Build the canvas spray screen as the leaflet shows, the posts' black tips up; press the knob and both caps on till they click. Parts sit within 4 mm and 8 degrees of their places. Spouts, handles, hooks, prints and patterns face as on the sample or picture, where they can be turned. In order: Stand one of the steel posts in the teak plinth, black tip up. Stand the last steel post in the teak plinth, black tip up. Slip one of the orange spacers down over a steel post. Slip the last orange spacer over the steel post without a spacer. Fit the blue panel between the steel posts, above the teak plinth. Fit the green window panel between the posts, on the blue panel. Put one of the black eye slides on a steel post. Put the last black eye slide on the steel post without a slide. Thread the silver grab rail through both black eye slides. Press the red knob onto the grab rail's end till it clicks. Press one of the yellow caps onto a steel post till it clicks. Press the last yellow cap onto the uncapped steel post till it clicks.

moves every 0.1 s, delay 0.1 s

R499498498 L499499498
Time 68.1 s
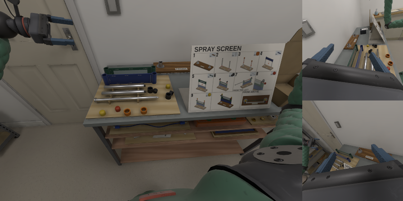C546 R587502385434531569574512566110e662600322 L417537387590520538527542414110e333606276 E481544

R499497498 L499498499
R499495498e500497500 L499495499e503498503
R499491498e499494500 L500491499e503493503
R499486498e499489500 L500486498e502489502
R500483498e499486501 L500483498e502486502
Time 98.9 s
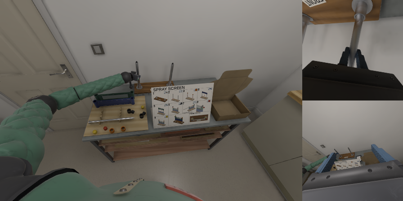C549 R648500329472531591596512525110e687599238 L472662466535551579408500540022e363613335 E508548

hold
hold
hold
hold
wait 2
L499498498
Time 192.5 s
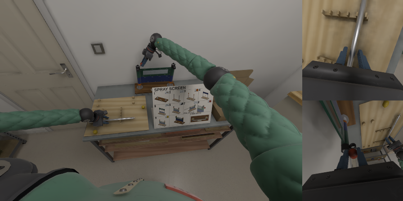C549 R483629457450587495511500401026e580585351 L416697366528589536510534407032e316580281 E508548

L501499499
hold
hold
hold
hold
L501493498
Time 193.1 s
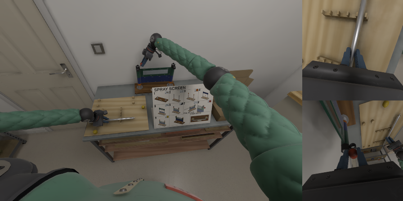C549 R483629457450587495511500401026e580585352 L416697366528589536510534407015e316580282 E508548

L501486499
L501472502501500500500
L500460506
L499453516502500500500
L500452525503500500500
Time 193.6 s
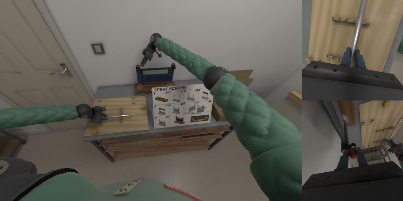C549 R483629457450587495511500401026e580585352 L416684369527589537510535407015e314574279 E508548

L499454534503500500500e502493509
L498459537503500500500e504496513
L498460540503500500500e506500516
L499460540503500500500e506501517
L499461540503500500500
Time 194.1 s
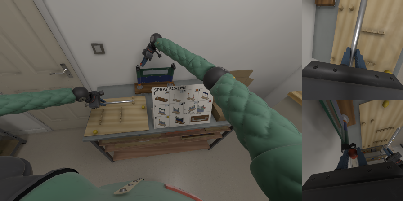C549 R483629457450587495511500401026e580585351 L415663389527587541510540409015e315571282 E508548

L499462541503500500500
L499464543503500500500
L498465545503500500500
L498467546503500500500
L498469545503500501500
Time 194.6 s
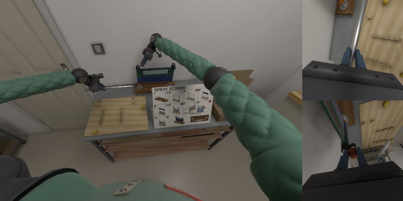C549 R483629456450587495511500401026e580585351 L414647409527586544509543410015e318571289 E508548

L500470547504500500500e516507532
L500474549504500500500e519507536
L502479550e521510537
L504485550503500500500e524513539
L507498547503499500500e526515539
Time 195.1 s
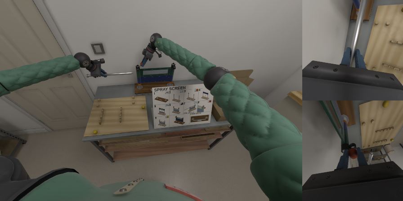C549 R483629456450587495511500401026e580585351 L414635437527583548509548413015e327574306 E508548

L508509541503499501500e527517537
L508515527502500501500e522516528
L506512514e516512519
L503506503
hold
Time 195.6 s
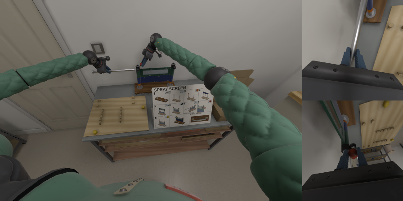C550 R483629456450587495511500401026e580585350 L416641450526582550509550414015e333578314 E508548

hold
hold
hold
hold
R500505499 L501498499
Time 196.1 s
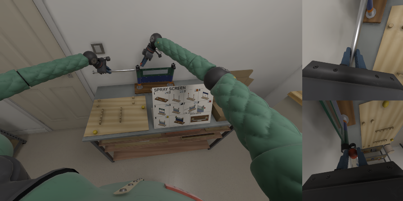C550 R483629456450587495511500401026e580585351 L416641450526582550509550414015e334579315 E508548

R498511498
R496516498 L504498499
R495517499 L508498500
R495511498 L512498501
R495504498 L512498501
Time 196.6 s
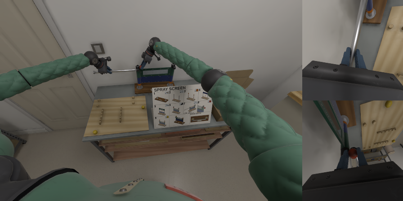C550 R481636456450587495511500401026e578588351 L418641450526582550509550414015e334579316 E508548

L510499500
L508500499
L506500498
L506500498
hold
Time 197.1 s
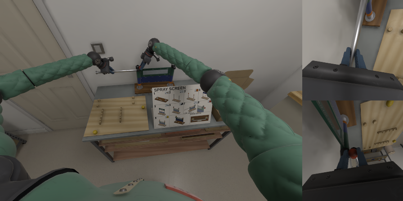C550 R480637456450587495511500401026e576589350 L422642451527582550509550414015e336581318 E508548

hold
hold
R508492499 L506498499
R516486499 L512498500
R526480501 L523498501
R532480502 L530497502
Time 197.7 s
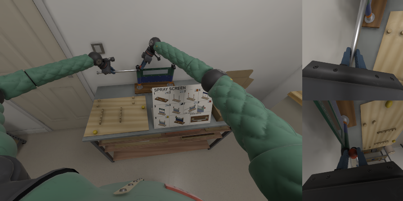C550 R483634456450587495511500401026e581587350 L426643451527582550509550414015e339582321 E508548

R539485503 L537497502e523507525
R544492503 L539498503e525508526
R550496504 L540498503e526508526
R555497505 L539498502
R559498505 L539497502
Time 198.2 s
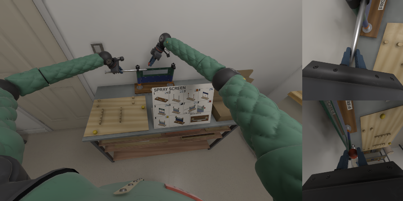C550 R501629458450587495511500401026e591586349 L442643453527582550509550414015e345584328 E508548

R559499504 L539497502
R560499504 L540498503e530508525
R558498504 L537498502
R558498505 L528498501
R558498505 L519498500
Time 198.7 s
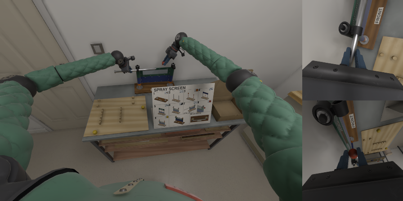C550 R531629461450587495511500401026e605585344 L461642455526582550509550414015e355586338 E508548

R555498504 L509498499
R551497503
R540498502
R524498501
R512499500
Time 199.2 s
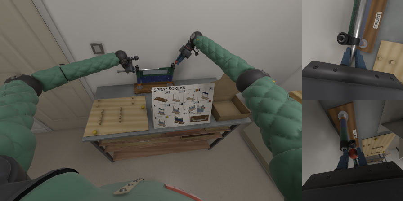C550 R557629464450586495511500401026e614582341 L465642455526582551509550414015e358587340 E508548

hold
R501498498 L501498499
hold
L501499499500500500516
hold
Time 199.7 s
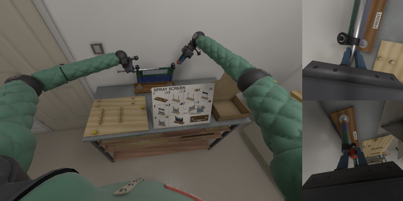C550 R560629464450587495511500401026e614582341 L465642455526582550509550414015e358587340 E508548

hold
hold
L501497498
L500493495
L498487492
L498477486500498503500
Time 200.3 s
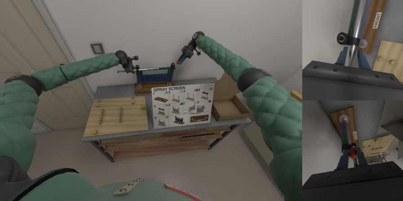C550 R559629464450587495511500401026e614582341 L465642455527582550509550414031e358587339 E508548

L501468481499496506500e504487507
L517464481499494510500e519483520
L532467486498493513500
L544480493498492515500
L543494501498492515500
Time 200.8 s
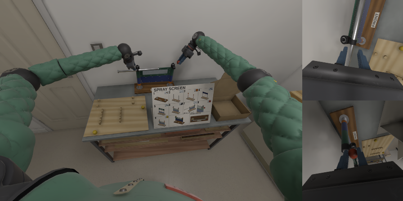C549 R560629465450587495511500401026e615582342 L470628448513585551509550414031e361580344 E508548

L528507506499494510500
L511511507500496506500e529503516
L499508504
hold
hold
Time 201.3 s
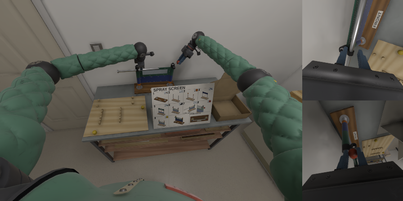C550 R559629464450587495511500401026e614582341 L481630450494587550509550414031e376579354 E508548

hold
L502499499
hold
L502499499
L502499499
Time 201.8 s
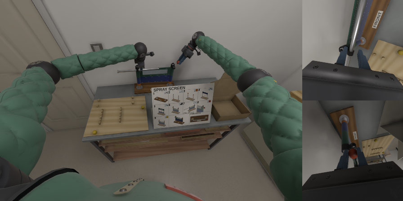C550 R559629464450587495511500401026e614582341 L481630450495587550509550414031e376579354 E508548

hold
hold
hold
hold
L501505502
L500512506
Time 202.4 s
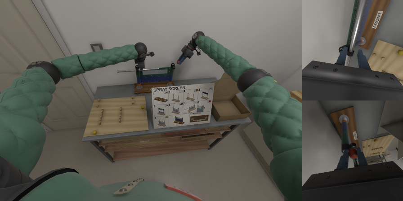C550 R559629464450587495511500401026e614582341 L481631451495586550509550414031e377580354 E508548

L499519511
L499521513500501500500
L499520511
L499514508e513508505
L499507503
